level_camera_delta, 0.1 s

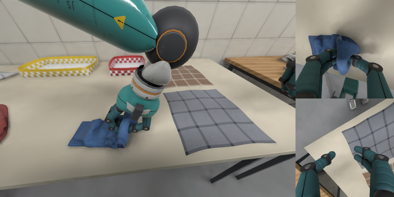R 354 122 175, 1 100 0, -94 1 33, 45, tips 0 -31 146, 12 30 147, -12 30 147. L -63 243 161, -39 92 3, 92 40 -6, 13, tips 0 13 142, 12 -17 144, -12 -17 145. Base. Head 0 40. Camera 1050, 0 64 77, 100 0 0

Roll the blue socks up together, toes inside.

R500500500500500500501t500500500i500500500m500500500 L498500500500500502499t500501502i500500501m500501501 B500500500 E500500
